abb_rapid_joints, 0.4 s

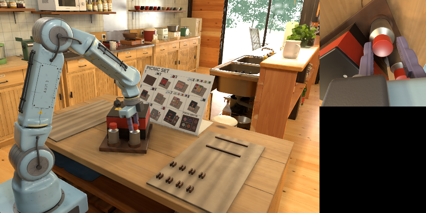R joints 13 12 -2 119 -26 54 59, 444 -129 112, 3 -17 -99, -98 -18 0, 36. Torso joints 402. Base. Camera -310 -752 563, 78 52 -36, 56 -83 2
MoveAbsJ [13.1,11.7,-1.5,118.9,-26.2,53.8,59.0], vmax, fine, tool0;
g_MoveTo 36.1;
Set_torso [401.6];
Set_base [0.0,0.0,0.0];

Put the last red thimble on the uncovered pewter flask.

MoveAbsJ [12.8,9.6,-1.5,115.2,-27.4,60.6,55.8], vmax, fine, tool0;
Set_base [0.0,-0.1,0.0];
